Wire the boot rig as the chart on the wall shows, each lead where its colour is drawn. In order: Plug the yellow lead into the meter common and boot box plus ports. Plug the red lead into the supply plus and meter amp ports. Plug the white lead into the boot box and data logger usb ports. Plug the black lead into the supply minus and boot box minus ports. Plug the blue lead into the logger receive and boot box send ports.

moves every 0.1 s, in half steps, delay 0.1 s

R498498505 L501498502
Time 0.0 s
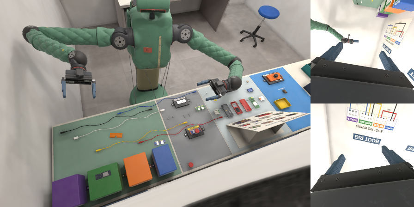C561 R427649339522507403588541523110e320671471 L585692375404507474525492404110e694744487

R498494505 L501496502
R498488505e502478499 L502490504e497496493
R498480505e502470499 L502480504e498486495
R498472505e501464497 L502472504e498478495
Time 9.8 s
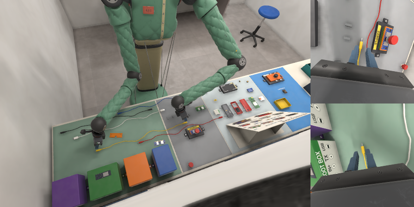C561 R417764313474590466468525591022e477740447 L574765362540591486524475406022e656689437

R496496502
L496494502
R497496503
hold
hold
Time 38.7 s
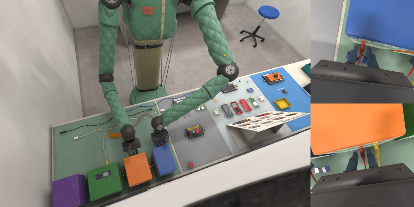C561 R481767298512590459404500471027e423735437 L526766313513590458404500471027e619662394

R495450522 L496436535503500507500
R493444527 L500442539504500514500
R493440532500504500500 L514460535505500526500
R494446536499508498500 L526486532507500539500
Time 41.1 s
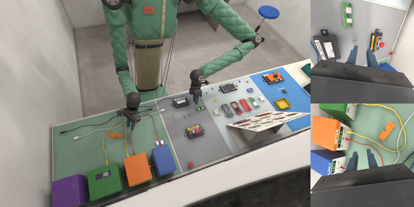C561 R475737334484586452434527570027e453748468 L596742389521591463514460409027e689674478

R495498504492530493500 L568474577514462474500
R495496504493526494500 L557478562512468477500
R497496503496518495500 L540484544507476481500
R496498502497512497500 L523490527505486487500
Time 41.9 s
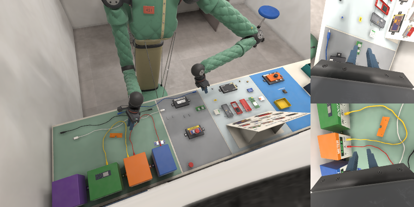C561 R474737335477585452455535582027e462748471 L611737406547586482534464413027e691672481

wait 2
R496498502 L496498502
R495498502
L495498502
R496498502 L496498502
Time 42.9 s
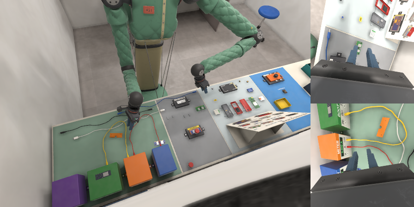C561 R473737335477585452455535582027e461748471 L611737406547586482534464413027e690672481

B496478494
B494467491
B493456488
B491447486
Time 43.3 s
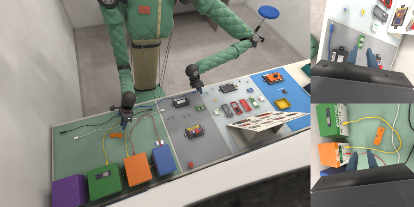C561 R455737336476585452457535583027e446749473 L595737404547586481532464412027e675673476

B490441484
B490438483
B489435482
L505500502 B489434482
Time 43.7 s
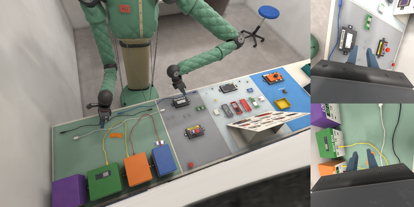C561 R420737339474585454461535585027e418749476 L562737400546586479527464411027e647672469

B489438483
B491445485
B492451486
B494462489
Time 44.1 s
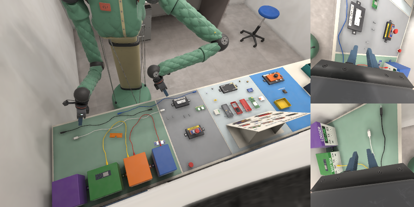C561 R387737344472585455465535587027e392748481 L532737399545586477523464410027e621672464

B495473492
B497485496
hold
hold
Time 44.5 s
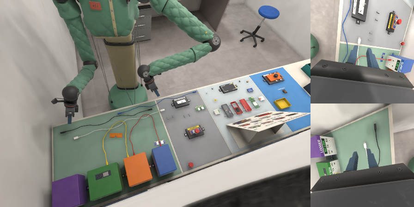C561 R377737346471585455466535587027e384748483 L523737399545586476522464409027e612672463

hold
hold
hold
hold
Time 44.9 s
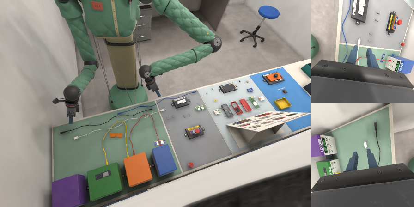C561 R377737346471585455466535588027e383749483 L523737399545586476522464409027e612672462

hold
hold
hold
R497506499502500499500 L502506499
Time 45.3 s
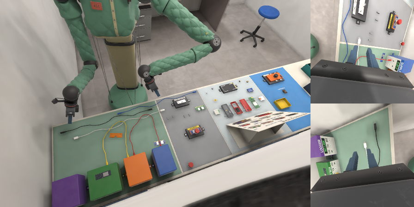C561 R377737346471585455466535587027e384748483 L523737399545586476522464409027e612672462

R492518493504498498500 L503518497503500501500
R488538483506496499500 L507538490506500504500
R487558477508494499500 L512556483507500506500
R487572471512494497500 L517570479508500507500
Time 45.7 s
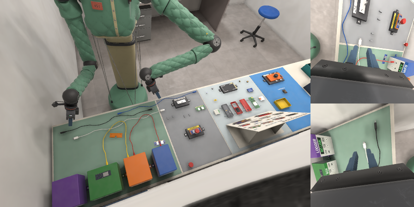C561 R376745343473587458464531588027e382748481 L525745396543588479523468408027e612673463

R485578467512494497500e486494469 L522578477510500507500
R486574469512494497500e483494468 L521576477510500507500
R488566473510494498500e486494469 L518568481507500506500
R492544482507496497500 L510544489504500505500
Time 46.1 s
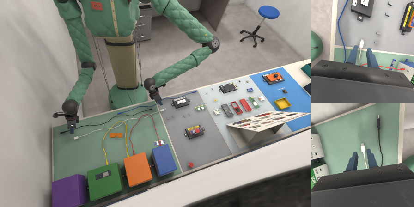C561 R373761336476591465461524589027e379747476 L530762391538591486524475406027e611676464

R494524492504498498500 L506524495503500503500
R497508497502498499500 L501508497
hold
hold
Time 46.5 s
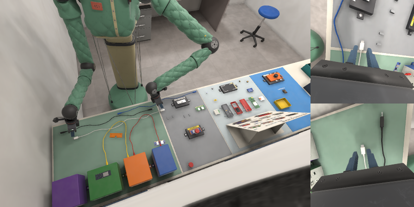C561 R373765334477592467460522589027e379747475 L531765390537592487525477406027e610677464

hold
R498498501
L499498503
hold
R496498502
hold
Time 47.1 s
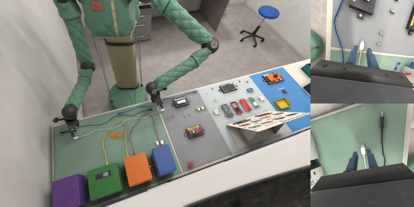C561 R373765334477592467460522589027e379747475 L531765390537592487525477406027e610677464

hold
hold
R500504500503502501500 L499502498504498500500
R501512497507504506500 L501510497509496500500
R501522493514506511500 L503520492518494501500
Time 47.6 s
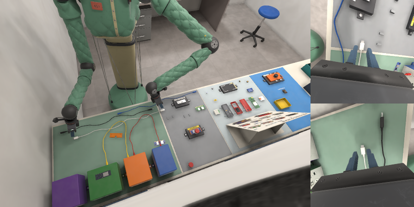C561 R373766334476592468461521590027e379747473 L531766390537592489525479406027e610678463

R502532490519510513500 L505530491524492500500
R502536490520510515500 L504534489526492499500
R501534493517508514500 L503534492523492498500
R501530497510506508500 L500530496515494500500
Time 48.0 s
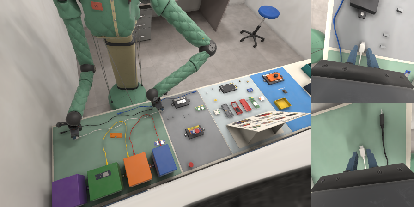C561 R373773332465592482465505594027e381744465 L532773387537592507531495405027e604682457

R500524500 L500524500
R499518503501500502500 L500516504502500499500
R499510503500500500500 L500510504
R499504503
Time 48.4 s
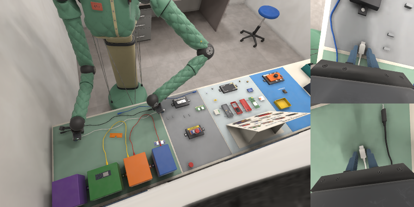C561 R374778331462591486467500594027e382744464 L533778387537592513532500405027e603684456

hold
hold
R498498501500500500473 L498498501500500500473
hold
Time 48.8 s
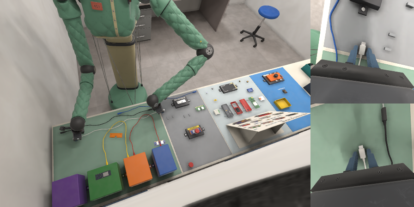C561 R374779331462592486467500594027e382744464 L533779387538592513532500405026e602684456

hold
hold
hold
hold
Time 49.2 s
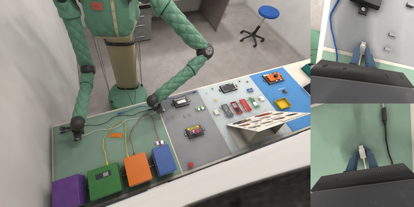C561 R374779331462592486467500594016e382744464 L533779387537592513532500405016e602684456

hold
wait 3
R499490503499498498500 L498490501497502499500
R499480503497496497500 L498478501496504500500
R499458503491492495500e489500500 L498456501491508500500
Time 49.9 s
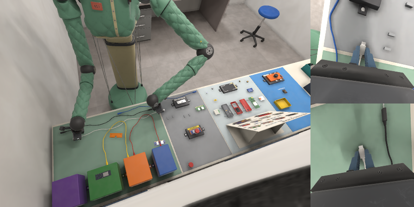C561 R374777331463592485466502594016e382744465 L533777387538592511531499405016e603683457

R498434505488490492500e485502507 L497434503487512500500
R496410511487488491500e486502508 L494410507482516499500
R494402516486486489500e488502508 L494400511482520499500
R492400526488484488500e486504513 L491396519483522501500
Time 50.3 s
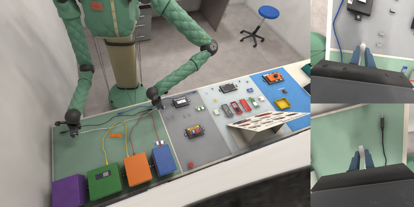C561 R374761333471592473458513590016e379745469 L532760388538592496520487403016e610675460

R490406540490484487500e484506518 L488404527486522502500
R484412556492482488500 L482412539488522503500
R479422569493482490500 L478422549491524504500
R477430574495482489500 L475430555493524503500
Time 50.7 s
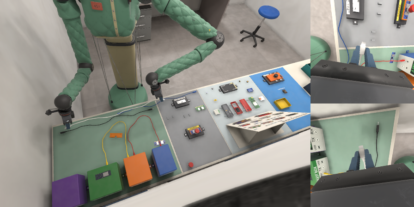C561 R371742344483592464448523583016e374747477 L529742395534592481504478402016e617665467

R478434572496480491500 L470434551493524503500
R483440549497480493500 L459442530494524501500
R488448521498480495500 L445452505496524500500
R493458484498480496500 L428464473497522497500
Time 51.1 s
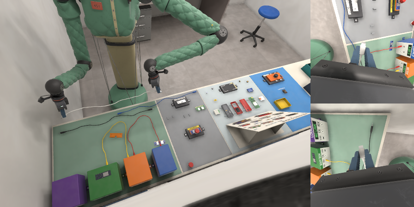C561 R368729354494591460438528573016e369748482 L521730402528591471487474404016e619662467

R497464460497478499500e471486445 L418472450496518495500
R498466448498478501500e469482437 L408476438496518495500
R498466448496478502500e474480437 L408476438498518495500
R501464449496478500500e479480439 L410474442497518493500
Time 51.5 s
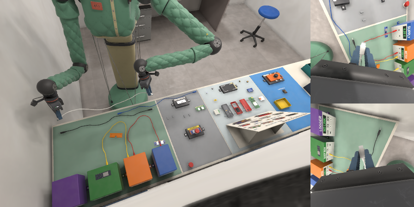C561 R368723344500591458427529562016e363745470 L503725389527590465473473408016e606672450

R503464448496478500500 L407474441495520494500
R501470449496478502500 L409476440495520494500
R503476448496478502500 L409476440496518495500
R500482447496480502500 L408476438498518495500
